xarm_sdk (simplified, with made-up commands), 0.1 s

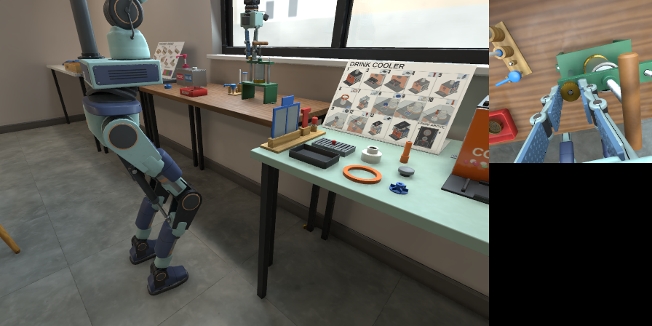R 614 65 998, 1 1 -100, 19 -98 0, 28. Base. Camera -201 -1029 1036, 53 74 -42, 82 -58 0
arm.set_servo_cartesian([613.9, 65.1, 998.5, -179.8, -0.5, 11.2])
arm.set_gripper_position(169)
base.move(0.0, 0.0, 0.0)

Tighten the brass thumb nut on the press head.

arm.set_servo_cartesian([613.9, 65.0, 998.5, -179.8, -0.5, -16.7])
arm.set_gripper_position(0)
